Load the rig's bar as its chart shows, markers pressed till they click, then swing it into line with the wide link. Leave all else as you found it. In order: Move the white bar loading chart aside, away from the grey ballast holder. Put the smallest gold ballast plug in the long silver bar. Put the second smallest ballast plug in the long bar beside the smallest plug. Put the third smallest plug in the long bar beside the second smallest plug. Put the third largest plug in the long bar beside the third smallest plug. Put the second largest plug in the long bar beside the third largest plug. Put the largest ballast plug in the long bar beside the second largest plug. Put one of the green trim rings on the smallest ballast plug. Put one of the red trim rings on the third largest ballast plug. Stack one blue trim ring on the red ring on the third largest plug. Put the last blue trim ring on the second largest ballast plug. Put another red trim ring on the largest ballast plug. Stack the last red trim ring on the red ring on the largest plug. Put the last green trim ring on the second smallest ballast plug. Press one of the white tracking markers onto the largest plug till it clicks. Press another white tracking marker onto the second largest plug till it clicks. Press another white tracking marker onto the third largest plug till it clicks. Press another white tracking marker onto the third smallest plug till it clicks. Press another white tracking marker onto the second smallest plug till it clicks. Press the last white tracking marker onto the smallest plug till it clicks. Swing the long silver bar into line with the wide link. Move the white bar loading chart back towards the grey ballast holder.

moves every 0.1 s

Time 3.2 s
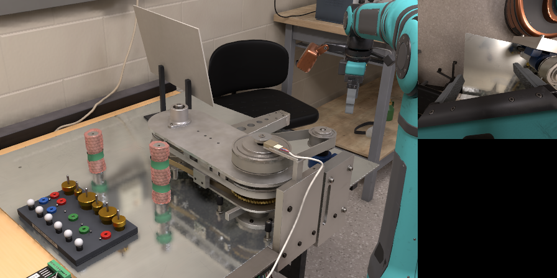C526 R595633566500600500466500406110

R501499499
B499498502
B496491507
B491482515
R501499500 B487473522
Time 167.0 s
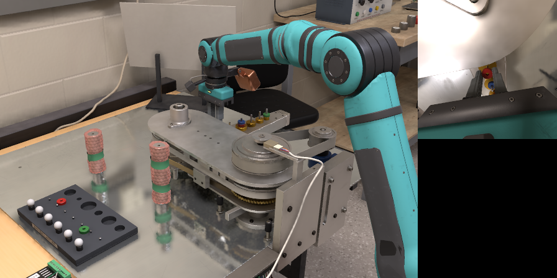C526 R501662593500600500435500576023

R501503500
R501504499
R501505499
R501505499
R501505499
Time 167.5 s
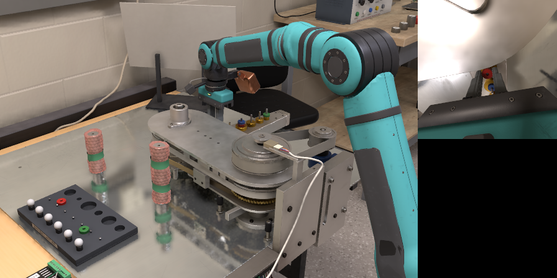C526 R501664593500600500435500576023

R501505500
R501506499
R501506499
R501506499
R501505499
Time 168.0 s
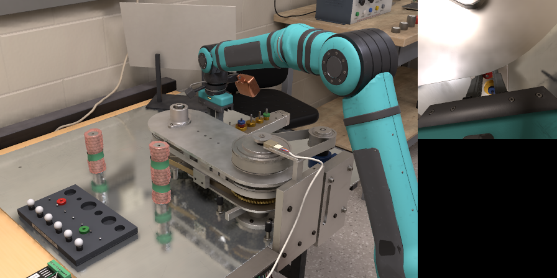C526 R501667593500600500435500576023

R501505500
R501505500
R501505500
R501504499
R501502499
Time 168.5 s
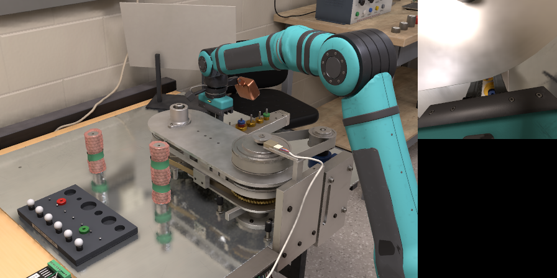C526 R501670593500600500435500576023

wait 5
R501500500
hold
hold
R501500499500500500510
R501500499500500500508
hold
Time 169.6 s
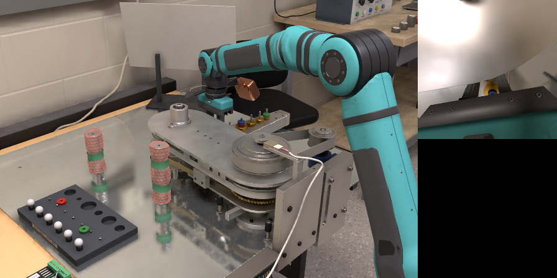C526 R501670593500600500435500576033

hold
R501498499
R501496499
R501485499
R500469500
R499451499
R498437497
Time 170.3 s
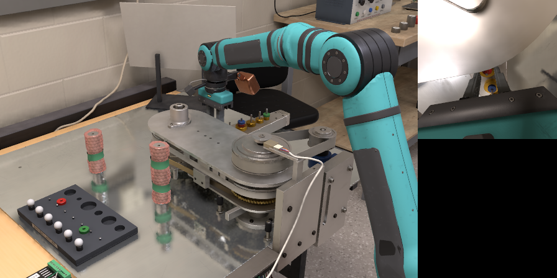C526 R500663593500600500435500576031

R494430494
R488427489
R478432482
R468440474
R458455466
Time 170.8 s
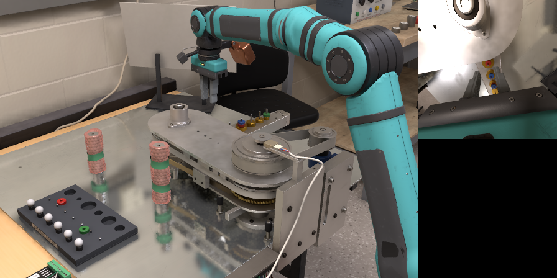C526 R494637588500600500435500576031

R449471459
R444485456
R441493454
R440497453
R439498452
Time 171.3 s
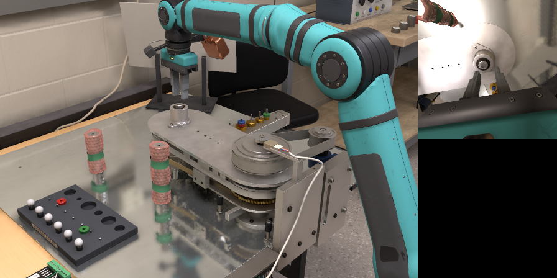C526 R473630572501600500435500576031

R439498452
R440498452
R440498452
R440499452
R440501452
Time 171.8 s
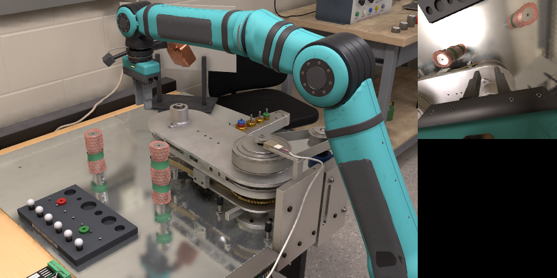C526 R450630553501600500435500576031

R440504453
R440508453
R441511453
R442516454
R443522455
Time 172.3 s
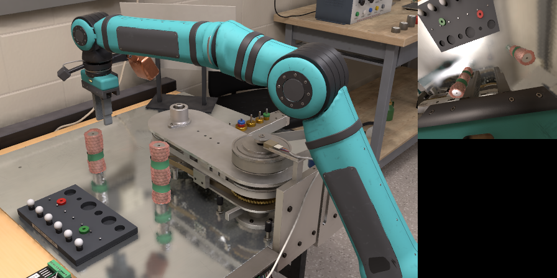C526 R426634535501600500435500576031

R446529457
R449537459
R454545463
R460553468
R469560474
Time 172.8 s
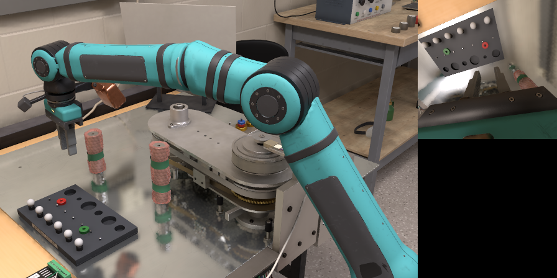C526 R407649519501600500435500576031

R478564481
R486559487
R493549493
R497534497
R500520498
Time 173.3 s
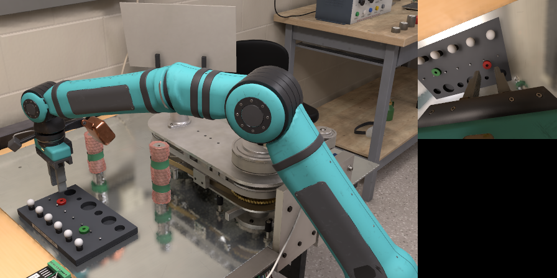C526 R401671515500600500435501576031

hold
R501503499
hold
hold
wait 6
R501500499
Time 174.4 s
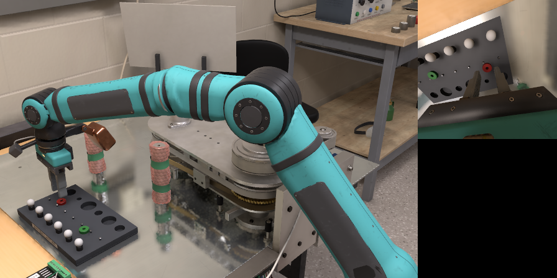C526 R400674514500600500435500576031

R501504499
R501511499
R502517500
R502518500
R502515500
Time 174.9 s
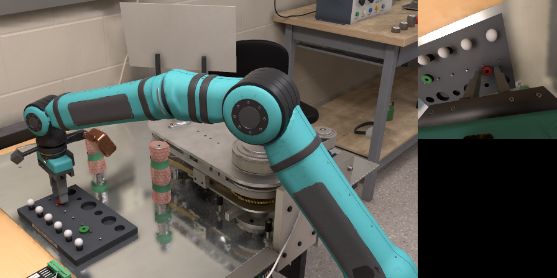C526 R401679514500600500435500576031

R501509499
R501504499
hold
hold
R501499500500500500469
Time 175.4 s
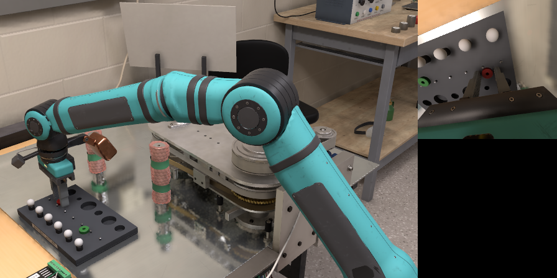C526 R401681514500600500435500576030

hold
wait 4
R501496499
R501491499
R502476500
R503460501
